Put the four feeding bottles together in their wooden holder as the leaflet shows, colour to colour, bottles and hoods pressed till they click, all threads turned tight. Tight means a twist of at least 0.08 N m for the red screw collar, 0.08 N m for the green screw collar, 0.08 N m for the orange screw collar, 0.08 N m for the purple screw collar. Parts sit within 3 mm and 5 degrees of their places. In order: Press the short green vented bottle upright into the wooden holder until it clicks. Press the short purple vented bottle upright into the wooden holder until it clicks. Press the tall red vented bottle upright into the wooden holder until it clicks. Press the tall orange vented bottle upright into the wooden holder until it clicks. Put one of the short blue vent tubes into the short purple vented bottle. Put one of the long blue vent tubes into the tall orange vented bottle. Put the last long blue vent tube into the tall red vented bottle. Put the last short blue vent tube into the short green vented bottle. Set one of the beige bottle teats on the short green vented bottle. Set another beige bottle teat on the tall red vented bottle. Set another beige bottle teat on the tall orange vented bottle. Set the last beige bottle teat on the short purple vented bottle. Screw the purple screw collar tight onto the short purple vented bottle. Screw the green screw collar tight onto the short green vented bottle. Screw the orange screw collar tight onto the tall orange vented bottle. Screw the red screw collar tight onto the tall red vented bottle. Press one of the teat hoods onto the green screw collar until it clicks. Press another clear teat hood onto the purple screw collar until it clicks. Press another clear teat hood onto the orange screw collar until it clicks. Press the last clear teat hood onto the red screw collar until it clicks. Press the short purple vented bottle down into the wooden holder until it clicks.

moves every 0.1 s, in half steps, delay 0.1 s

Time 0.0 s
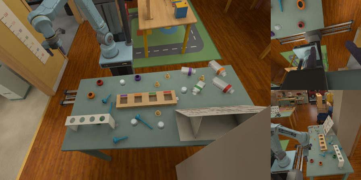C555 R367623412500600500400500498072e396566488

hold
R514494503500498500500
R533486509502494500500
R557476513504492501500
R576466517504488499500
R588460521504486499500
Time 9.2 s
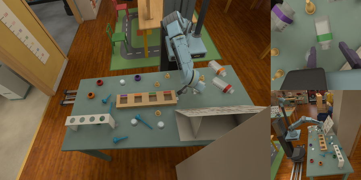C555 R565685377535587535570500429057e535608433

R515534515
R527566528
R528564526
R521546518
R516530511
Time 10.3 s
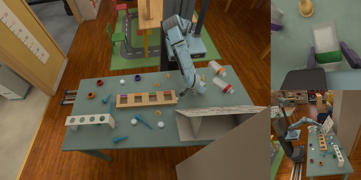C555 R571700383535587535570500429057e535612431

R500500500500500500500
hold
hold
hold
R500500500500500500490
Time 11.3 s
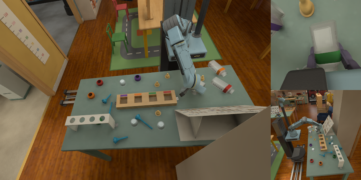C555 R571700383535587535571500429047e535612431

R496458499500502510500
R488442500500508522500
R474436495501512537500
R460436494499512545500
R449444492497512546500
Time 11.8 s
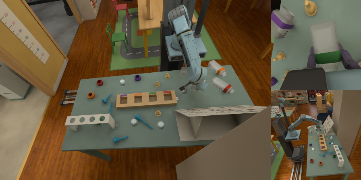C555 R567687382518593533564515425047e542602435

R435454487495512544500
R429462486493514546500
R423472485491514545500
R422476485488512542500
R416482483485512544500e511492504
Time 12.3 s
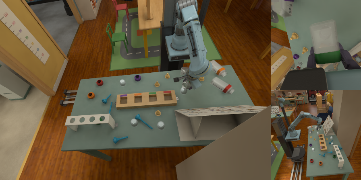C555 R546675378478594526540533415047e553593440

R415488485485512544500e508498500
R418494484484512542500
R420498484480512541500
R416500483477510542500
R418502482477508542500
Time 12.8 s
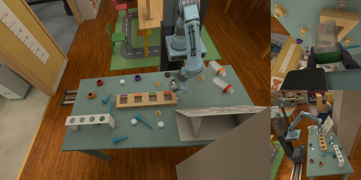C555 R523673374445582515517529406047e555594439

R418508484476508540500
R420512484474508540500
R423516485474506538500
R427518486475504536500e496526477
R441520488478502528500
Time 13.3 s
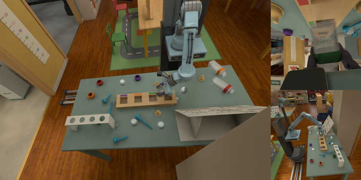C555 R502675369419558503502508400047e556598434

R459520492484502521500
R481514494491500513500
hold
hold
hold
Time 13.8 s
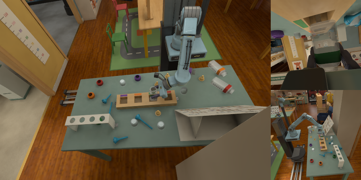C555 R496678368413550499502501400047e556602431

hold
hold
R498502502
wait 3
R496504499498502500500
R494508501
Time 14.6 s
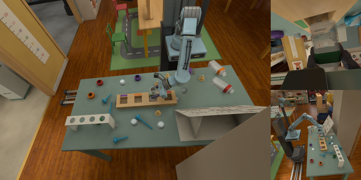C555 R496678368413550499501500400047e556602431

R494514501
R498518500
R500524500
R502528500
R502532500
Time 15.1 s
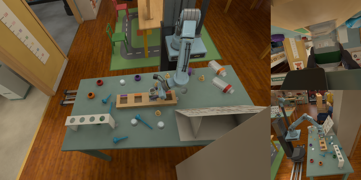C555 R495683369413550499501499400047e555604429

R501534496
R500524498500500500500
R500524500505500497500
R502528500507500495500
R502538500507498493500
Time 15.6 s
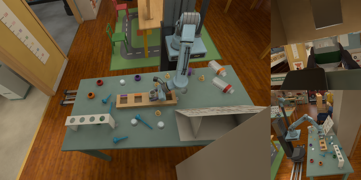C555 R495688369413549500501500400047e555607427

R502538500509498494500
hold
hold
R500522500505500497500
R500506500500500498500
R500500500500500500500
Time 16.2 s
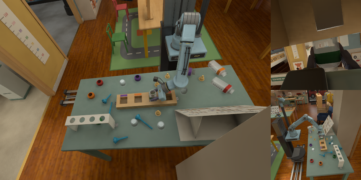C555 R495688369413550499501500400047e555607427

R500494500
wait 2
R500498500
R500502500
hold
R500502500498500500510
hold
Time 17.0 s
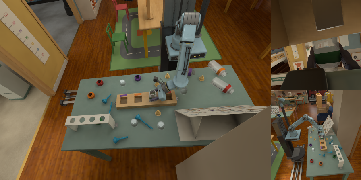C555 R495688369413550499501500400048e556607427

hold
R500502500500500500500
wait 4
R500502498
hold
hold
R514480503
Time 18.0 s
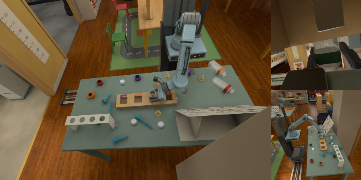C555 R495688369413550499500500400057e556607427

R526458505e510470520
R533448507e513464525
R539450510500502500500
R557464523500506498500
R573478541501508496500
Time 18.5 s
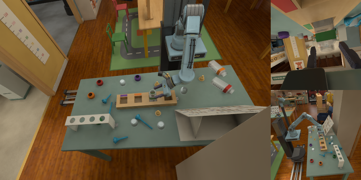C555 R505676372414550501499499400057e561598434

R583492553499510496500
R588502560499512496500
R592506563501512494500
R590508563501510494500
R591510565501510496500e528480522
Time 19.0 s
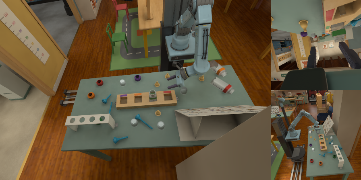C555 R527676386416554508491499400057e570591440

R591512565499512496500
R589514564499512494500
R589516564501512494500
R591518565501512496500
R591518565501512496500
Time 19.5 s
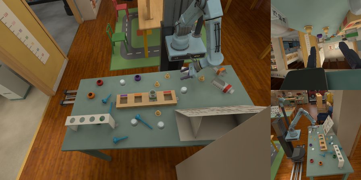C555 R555680406420558516480499402057e580586446

R589518564499512494500
R586518562499510494500
R572516551501508496500
R554514537500508498500
R529510520
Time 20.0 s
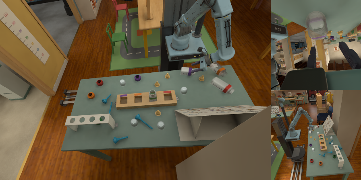C555 R575684420424561522472499404057e588586448

R509504506500502498500
hold
hold
R485532505
R471560511500498498500
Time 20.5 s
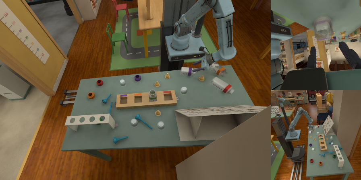C555 R575687422425562523471500404057e589587446

R472560509
R478544506e487524471
R486530499
R493516496
R496506497
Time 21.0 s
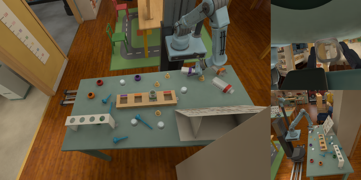C555 R570698423425562522472500404057e587592440

hold
hold
R502500500500500500484
hold
hold
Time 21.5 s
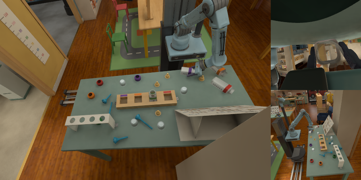C555 R570699422425562522472500404051e587593439

hold
hold
hold
R500498500500500500490
hold
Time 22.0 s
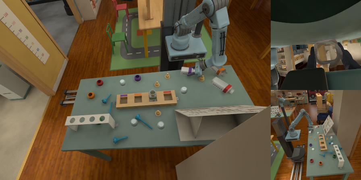C555 R570699422425562522472500404047e587593439

R500500500
hold
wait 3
R496476499496502497500
R489454496493506495500
R465446483484512489500
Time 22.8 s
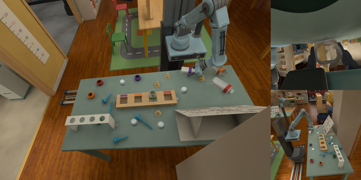C555 R569695422426564522471499404047e584589443

R441448468475518483500
R424458461472522478500
R417470455472522478500
R412478452472522478500
R409480454470522478500
